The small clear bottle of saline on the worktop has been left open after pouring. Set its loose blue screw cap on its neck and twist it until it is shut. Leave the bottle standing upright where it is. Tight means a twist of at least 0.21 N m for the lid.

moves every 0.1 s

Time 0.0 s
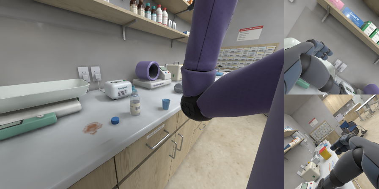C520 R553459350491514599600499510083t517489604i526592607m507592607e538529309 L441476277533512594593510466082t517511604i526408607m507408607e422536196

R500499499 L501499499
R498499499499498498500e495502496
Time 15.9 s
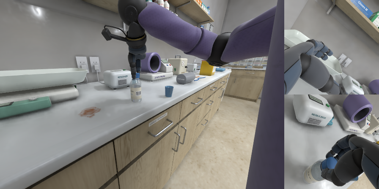C520 R492514350499600501513499599022t518520605i526558606m507558606e561494333 L441477277533513593594508466082t517511604i526408607m507408607e454546207

hold
R500507498t502526492i500483493m500490497e502494501 L502502503499501500500e495500498
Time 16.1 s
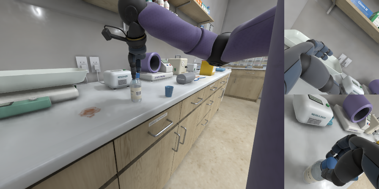C520 R492514350499600501513499599022t518520605i526558606m507558606e561494333 L441477278533513593594508465082t517511604i526408607m507408607e454546207

R500504498t500506499i500496499m500498500e502490502 L504506508499503500500e490501495
R501501498t500499500i500502500m500502500e501493501 L508512514498505501500e482501491
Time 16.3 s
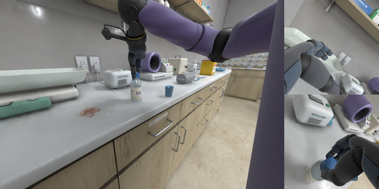C520 R492514350500600501513499599023t518519605i526558606m507558606e562491333 L442479279535514593593508464082t517511604i526408607m507408607e452546206

R501498498499498499500t500497500i500504500m500504500e503494501 L513518521497507501500e473499488
R500498498500487500500t500494500i500506500m500506500e513488501 L517524529496507501500e466495487
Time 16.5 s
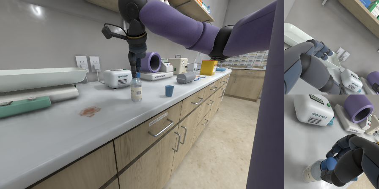C520 R492513350501600500512500599027t518518605i526560606m507560606e563489333 L445482284540516590591507459082t517511604i526408607m507408607e446546203

R500498498500474501500t499493500i500508500m500509500 L521530535496508501500e462490490
R501499498499463501500t499495500i500505500m500507500 L523534539496508501500e463485496
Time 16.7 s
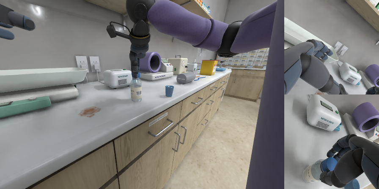C520 R492513350500600500486500599037t518513605i526566606m507566606e568486333 L451491294546520586587506452082t517511604i526408607m507408607e439544201

R501499499499455500500t499498500i500503500m500503500 L523537541496508501500e469482504
R501498499500451501500t499500500 L523537542496508501500e487486511
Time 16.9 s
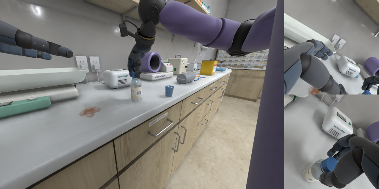C520 R492513350501600500452500588040t517512605i526568606m507568606e576486332 L456500303551524583584506447082t517511604i526408607m507408607e432540201

R500498499500452501500 L523536541496507501500e504492516
R500498499500455501500t500501500 L523532538496507501500
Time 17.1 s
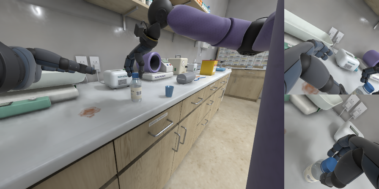C520 R492513350501600501424500565040t517512605i526568606m507568606e583485330 L461508312555527579582504442082t517511604i526408607m507408607e432539205

R500498499499458501500 L522530535496507501500
R500499499499460501500 L523527534497507500500e512492522
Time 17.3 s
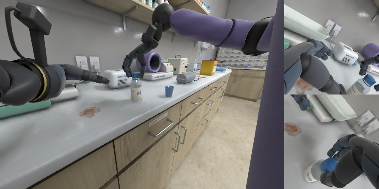C520 R492513350500600500408500539039t517513605i526568606m507568606e585485329 L465515320559529575578503438082t517511604i526408607m507408607e435538209

R500498499500460501500 L526523533497506500500e505484526
R500499499500460501500 L528521533497506501500e499475529
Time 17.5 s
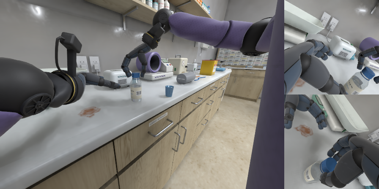C520 R492513350500600500400500510039t517513605i526568606m507568606e585486329 L471520328562531572575502434082t517511604i526408607m507408607e436535214

R500499499500458500500 L528516531497506501500e500470531
R500499498500457500500 L529512529497506501500e504469532
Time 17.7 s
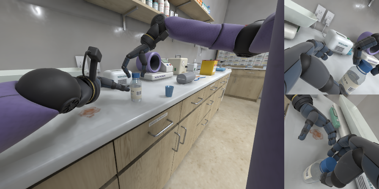C520 R492513350500600500402500478039t517513605i526568606m507568606e581487330 L477524335565533568572500431082t517511604i526408607m507408607e436529221

R500498498500460501500 L529509527498504501500e511471531
R500498498500465501500 L527507524e518475527
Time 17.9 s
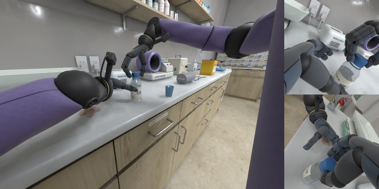C520 R492513350499600499413499451039t517513605i526568606m507568606e575487331 L484526341567534566570500429082t517511604i526408607m507408607e439522227

R500498498501476500500 L523504520e521479522
R500498498501490500500 L518503515e519482518
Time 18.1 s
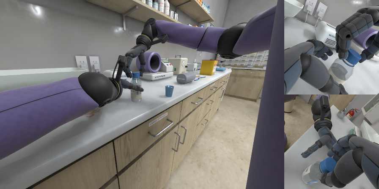C520 R492513349499600500420499440039t517513605i526568606m507568606e571488332 L487527345567534566570500429082t517511604i526408607m507408607e443518232

L513501510e515487513
R500499499500500500500 L508500506e511491509
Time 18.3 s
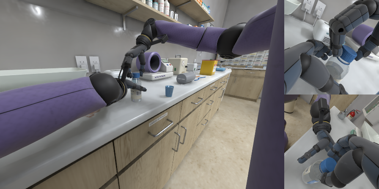C520 R492513349499600500421499439039t517513605i526568606m507568606e570488332 L490528348567534566570500429082t517511604i526408607m507408607e446515235

L504499503e506494505
Le503496503
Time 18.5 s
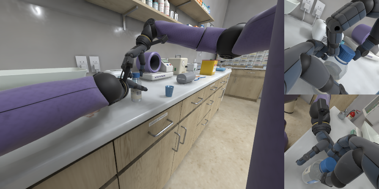C520 R492513350499600500421499439039t517513605i526568606m507568606e570488332 L491528349567534566570500429082t517511604i526408607m507408607e447514236

hold
L500499498
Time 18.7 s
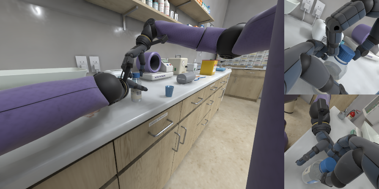C520 R492513350499600500421499439039t517513605i526568606m507568606e570488332 L491528349567534566570500429082t517511604i526408607m507408607e447513236

hold
hold
hold
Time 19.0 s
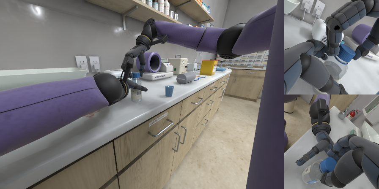C520 R492513350499600500421499439039t517513605i526568606m507568606e570488332 L491529349567534566571500429082t517511604i526408607m507408607e447513236

L500497497
hold
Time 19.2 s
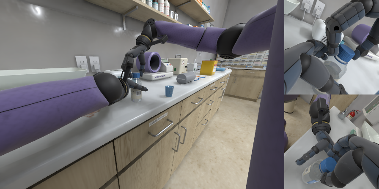C520 R492513350499600500421499439039t517513605i526568606m507568606e570488332 L491528348567534566570500429082t517511604i526408607m507408607e447514236

hold
L500498498
hold
Rt500506500i500494500m500494500 Lt500495501i500506500m500506500
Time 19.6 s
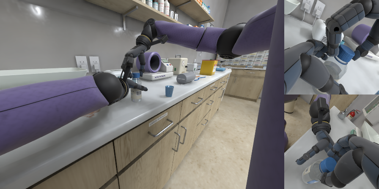C520 R492513350499600500421499439039t517513605i526567606m507567606e570488332 L491528348567534566571500429082t517511604i526408607m507408607e447514236

R501498498t500512500i500488500m500488500 L502499497t500489501i500512500m500512500
Ri500488500m500488500 L503499496i500512500m500512500e499498501
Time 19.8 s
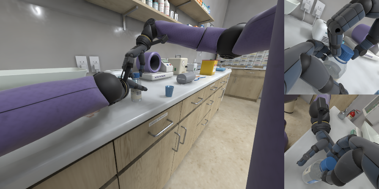C520 R492513350499600500421499439030t517517605i526563606m507563606e570488332 L492528348567534566571500429077t517506605i526413607m507413607e447514236

Rt500510500i500490500m500490500 L502498496t500487500i500512500m500512500
R500499498t501506498i500497498m500499499 Lt500488500i500512500m500512500
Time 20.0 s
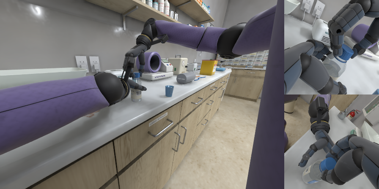C520 R492513349499600500421499439025t517518606i526558607m507558607e570488332 L492528348567534566571500429059t517497605i526422607m507422607e446513236

Rt502522493i500488494m500495497 Lt500487500i500512500m500512500
Rt504536485i500479489m500489495 Lt500486500i500512500m500504500
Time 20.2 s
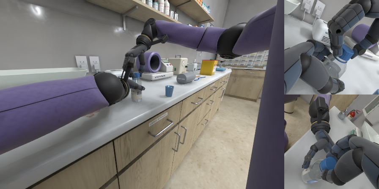C520 R492513349499600500421499439025t517519605i526559607m507559607e570488332 L492528348567534566571500429049t517492606i526427607m507427607e446513236

Rt504537483i500475487m500487494 Lt500493500
R500499498500502500500t504537483i500473487m500484494 Lt500491499i500506498m500502499
